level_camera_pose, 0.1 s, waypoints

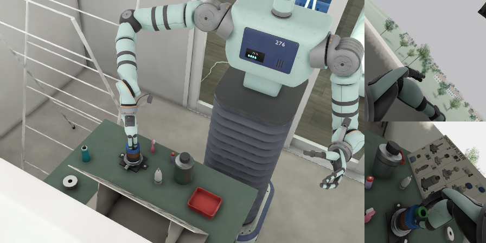R -114 1076 924, -1 100 1, 8 1 -100, 20, tips 13 22 104, 20 55 106, 5 55 105. L 396 781 612, -96 -14 -25, -25 1 97, 81, tips 13 10 103, 18 -89 104, 3 -89 105. Base. Camera 1188, 4 72 69, 100 -6 0
R471769481499600501508501400020t500500500i500500500m500500500 L599695403404486475475501597081t500500500i500500500m500500500 B500500500

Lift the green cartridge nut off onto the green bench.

R471769481500600501546501411006t501515496i498491498m500494498
